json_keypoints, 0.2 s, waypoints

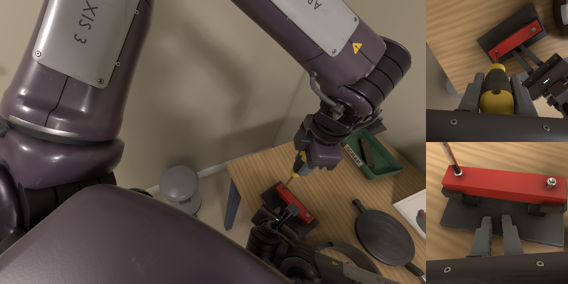R 384 -13 884, 72 -7 -69, -10 -100 0, 13. L 440 15 1080, 0 0 -100, -85 -52 0, 32. Base. Camera 111 43 1507, 48 35 -80, 60 -80 0
{"right": {"points": [297.2, -4.9, 966.9, 385.6, 3.4, 884.5, 382.4, -29.3, 884.4]}, "left": {"points": [439.2, 14.3, 1200.2, 417.1, 0.9, 1080.2, 461.9, 28.2, 1080.3]}, "base": [0.0, 0.0, 0.000]}

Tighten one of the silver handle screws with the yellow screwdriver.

{"right": {"points": [298.5, -6.4, 960.7, 385.7, 1.8, 877.0, 382.6, -30.9, 877.0]}, "left": {"points": [439.0, 14.9, 1197.6, 429.0, 14.1, 1077.6, 449.2, 15.8, 1077.7]}, "base": [0.0, 0.1, 0.000]}
